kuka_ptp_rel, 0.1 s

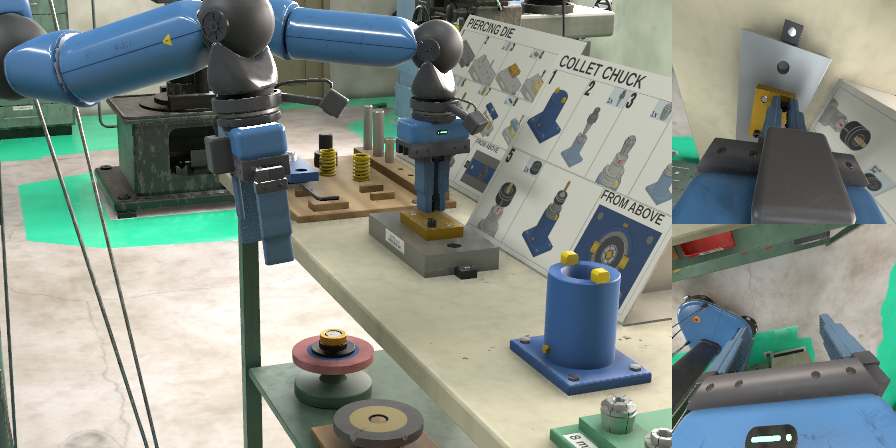R joints 8 19 88 1 -100 132, 574 -283 139, 13 -1 -99, 64 -76 9, 94. L joints 1 27 61 0 -88 136, 591 224 51, 0 -1 -100, 68 74 -1, 12. Torso joints 830. Base. Camera 1061 -1270 489, -37 88 -29, 92 38 0

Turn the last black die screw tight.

L: PTP_REL {A1 0.01, A2 -0.06, A3 0.09, A4 0.04, A5 0.02, A6 -12.12}
L: GRIP(0.0)
